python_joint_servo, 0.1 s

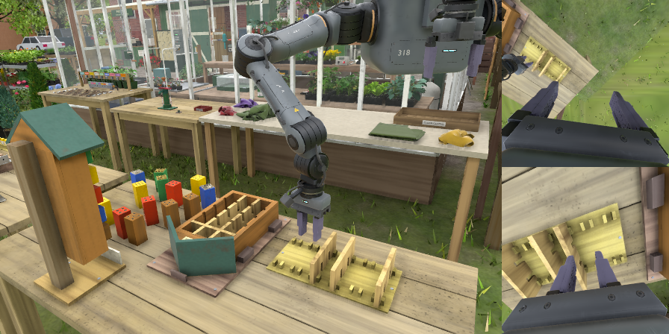R joints 72 61 -113 97 -52 -13 -18, 393 -384 117, 0 0 -100, -62 -78 0, 36. L joints 144 4 -110 117 -49 41 -152, 318 -40 527, 0 0 -100, 0 100 0, 94. Torso joints 734. Base. Camera 1220 -489 657, -92 -5 -38, -4 100 -5
right.servo_j([1.260, 1.063, -1.966, 1.687, -0.916, -0.221, -0.316])
right.gripper.move(0.036)
left.servo_j([2.509, 0.073, -1.914, 2.043, -0.863, 0.710, -2.645])
left.gripper.move(0.094)
torso.move(0.734)
base.move(0.000, 0.000, 0.000)

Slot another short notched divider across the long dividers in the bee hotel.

right.servo_j([1.262, 0.997, -1.969, 1.679, -0.925, -0.232, -0.371])
left.servo_j([2.510, 0.074, -1.913, 2.042, -0.864, 0.711, -2.645])
torso.move(0.733)
